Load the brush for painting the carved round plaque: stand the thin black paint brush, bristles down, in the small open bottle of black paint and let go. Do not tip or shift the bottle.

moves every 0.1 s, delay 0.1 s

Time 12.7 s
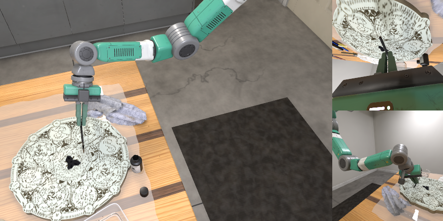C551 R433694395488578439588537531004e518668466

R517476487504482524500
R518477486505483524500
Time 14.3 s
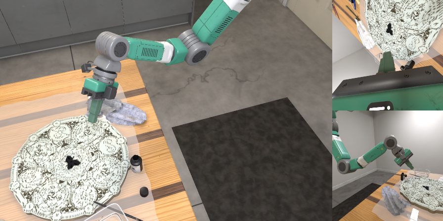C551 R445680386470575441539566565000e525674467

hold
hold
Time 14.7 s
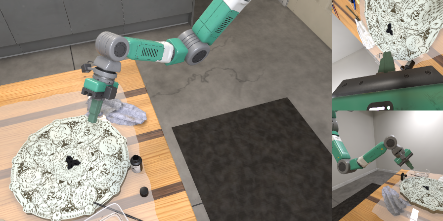C551 R445680386470575441539566565000e525674467

B504501499
B513501495
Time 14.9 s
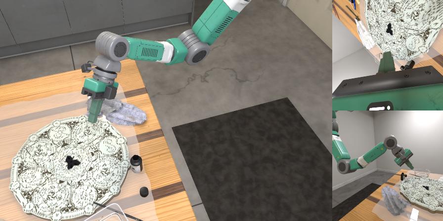C551 R445680386470575442539566565000e526674466

B525502490
B537503486
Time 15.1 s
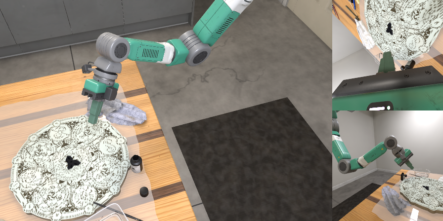C551 R445680383469575442540566564000e527674463

B548504482
B556505479
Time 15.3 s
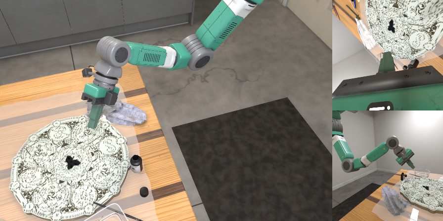C551 R446680376467575443542566563000e529674455

B561507476
B565509475
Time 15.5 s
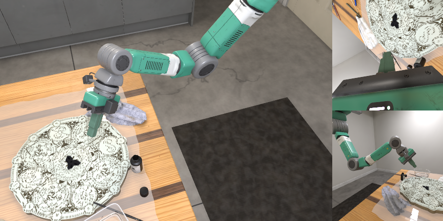C551 R447680368465575444544566561000e533674444

B567510474
B566511474
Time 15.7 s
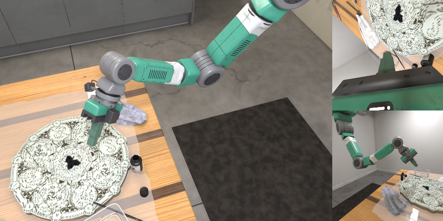C551 R449680361464575445546566560000e537674432

B563512475
B557512478
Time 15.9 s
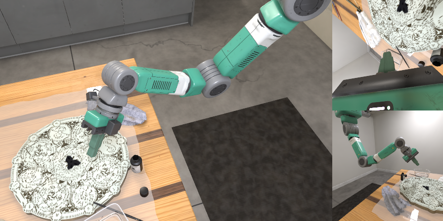C551 R450680352461575447548566558000e541674421

B550511480
B540510484
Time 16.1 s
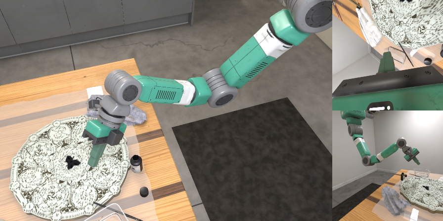C551 R452680345460575448550566556000e544674412

B530508488
B519505493
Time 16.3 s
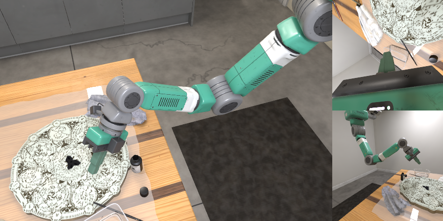C551 R453680342459575449551566556000e547674406

hold
hold
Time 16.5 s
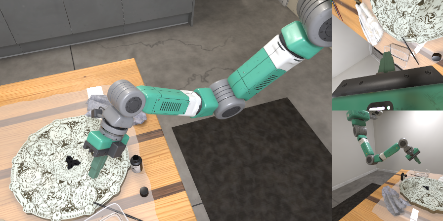C551 R453680341459575449551566555000e547674404

hold
hold
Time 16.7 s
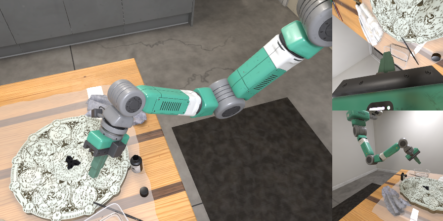C551 R452680342459575449551566556000e547674405

hold
hold
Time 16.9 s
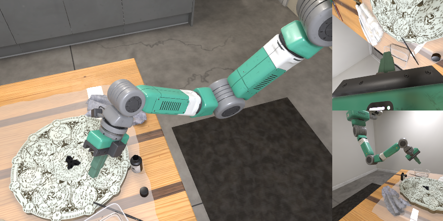C551 R452680342459575449551566556000e547674405

R499504498503498498510
R498509496507496496500
R496515494512493494500
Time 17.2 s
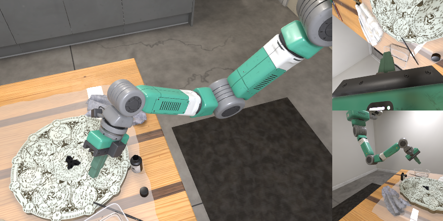C551 R452681341461577450551563558010e545672404

R497520493516491492506
R497522493518489491500
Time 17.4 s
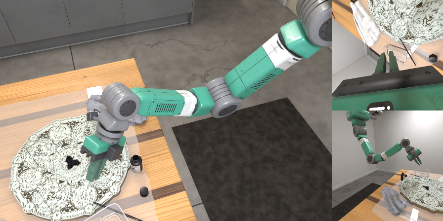C551 R452684340467583455550556566016e540668403

R497523493518489491500
R497523495517490491500
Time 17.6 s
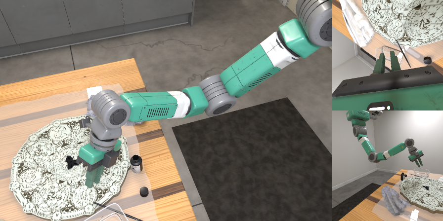C551 R451690338478592466547540578016e535663400

R498523496517490491500
R498522497518489491500
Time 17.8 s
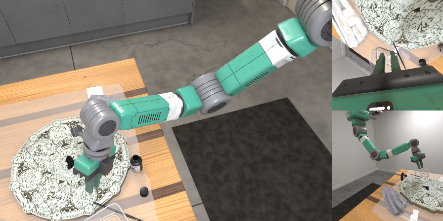C551 R450695337486596476544528585016e530658396

R498522498518489492503
R499520499516491493500
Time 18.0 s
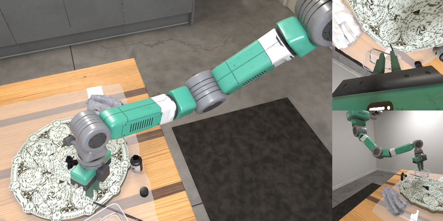C551 R450698337492598485540518590016e526651392

R500517500512493494500
R500514500508496496500
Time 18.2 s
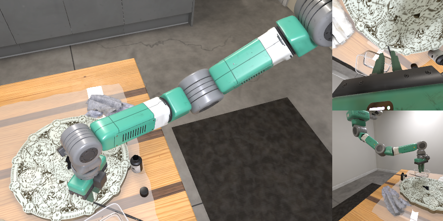C551 R450702337497600495535506594019e523646387

R500511500504498498500
R500507500
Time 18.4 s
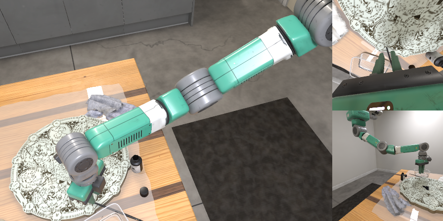C551 R450705337500600500532500595019e522644384

hold
hold
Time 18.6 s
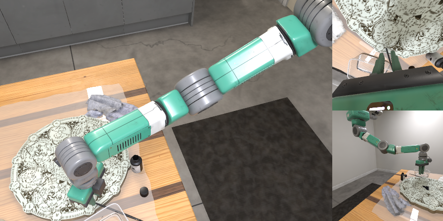C551 R450706337500600500532500595019e522643384

hold
R500501500
hold
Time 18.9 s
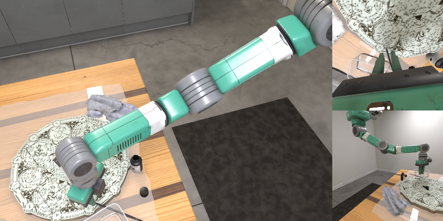C551 R450706337500600500532500595019e522644384

hold
R501506498
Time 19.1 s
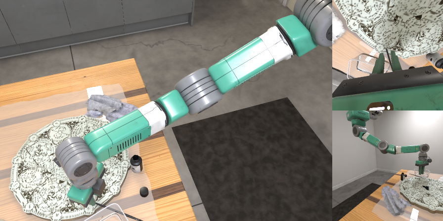C551 R450706337500600500532500595019e522643384

R502513497
R502517498
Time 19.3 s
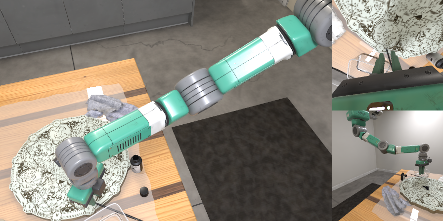C551 R450709336500600500532500595019e523644383

R501515499
R500512499
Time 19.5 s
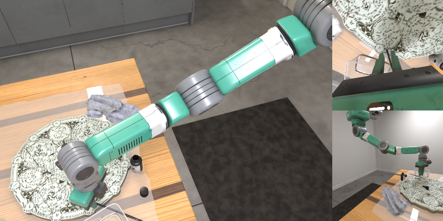C551 R450712336500600500532500595019e523644382

R501509499
R500505500
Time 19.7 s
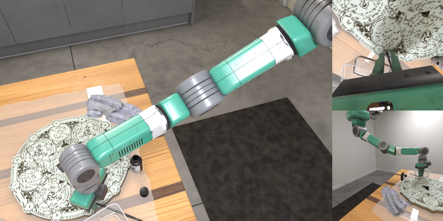C551 R450713336500600500532500595019e523643382

R500503501
hold
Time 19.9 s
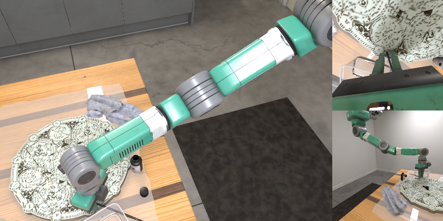C551 R450714336500600500532500595019e523643381

hold
R500500500500500500481
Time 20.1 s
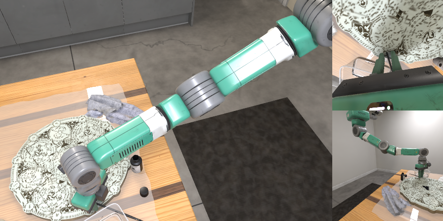C551 R450714336500600500532500595019e523644382

hold
hold
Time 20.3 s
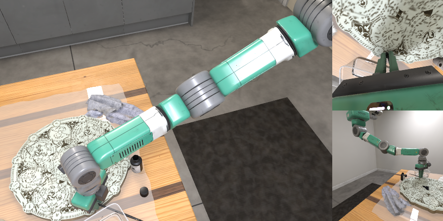C551 R450714336500600500532500595004e523643381

hold
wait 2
R500497502
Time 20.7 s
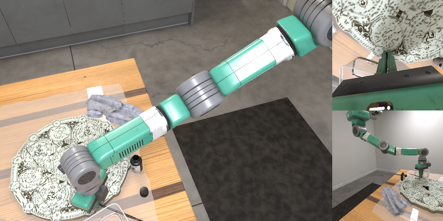C551 R450714336500600500532500595004e523643381

R501493504
R502487508501499502500
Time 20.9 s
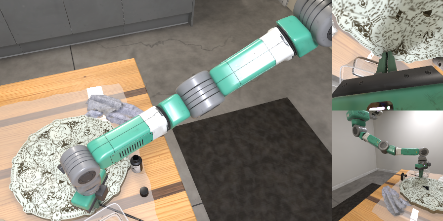C551 R451713337500600500532500595004e523644383

R503481510501499504500
R503474513502500507500
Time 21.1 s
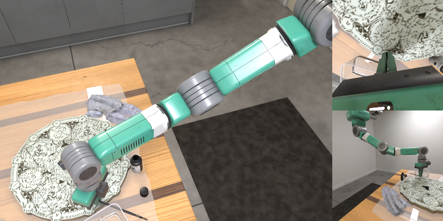C551 R451708339496600501531501595004e525648387

R503467515503500510500
R503459516505499513500
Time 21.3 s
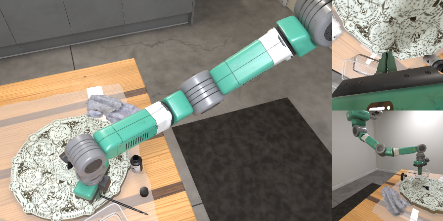C551 R451703341490599502531501595004e527653392

R504456517506499516500
R504456517506499518500
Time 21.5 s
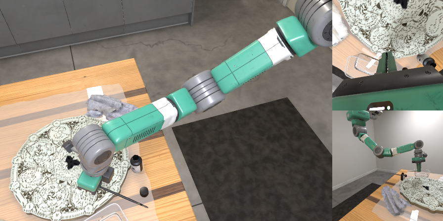C551 R452694345479598506531501595004e529656396

R505459517506499518500e509513521
R506462516506499518500e508511520
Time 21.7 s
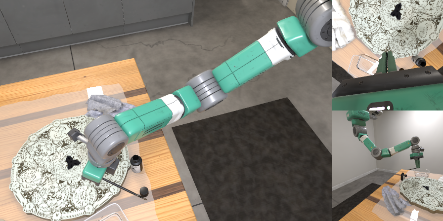C551 R453686348467594509530501595004e531659400

R506464515506500518500
R508466515506500518500
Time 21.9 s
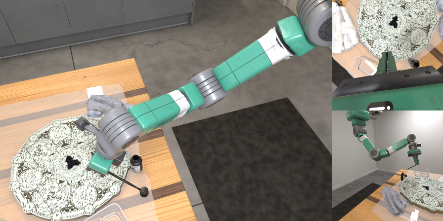C551 R455678351456589512529501596004e532661404

R508468515506499518500
R509471516506499519500
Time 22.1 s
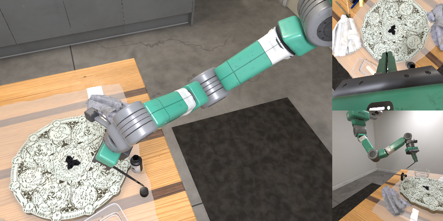C551 R457670355442580516528501596004e535664407

R510474515506499519500
R512478515506499518500
